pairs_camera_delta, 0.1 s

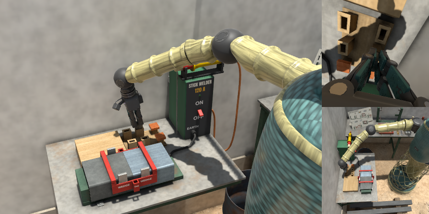R -107 65 1661, 18 79 58, -35 -50 79, 9. Base. Camera 1049, -1 -84 -55

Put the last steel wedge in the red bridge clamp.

position x=+0 y=-9 z=-7 rotation rx=+0.0 ry=+0.0 rz=+0.0 grip=-9 | base forward=+0 left=+0 turn_left=+0.0
